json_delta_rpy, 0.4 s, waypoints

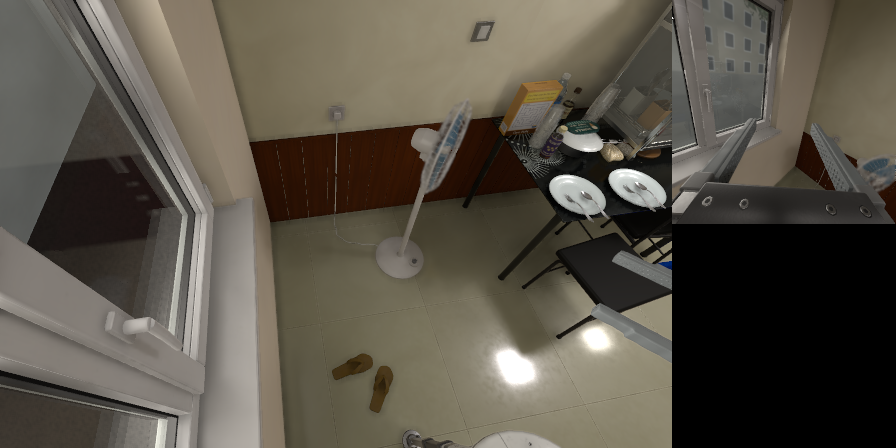R 306 17 1577, 81 58 -7, 59 -81 5, 80. Camera 228 400 1948, 56 -15 -82, -25 -97 1

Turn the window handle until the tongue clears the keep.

{"arm": {"position": {"x": 9.3, "y": 12.1, "z": -6.0}, "rotation": {"roll": 1.0, "pitch": -0.5, "yaw": 3.5}, "grip": 0.58}}
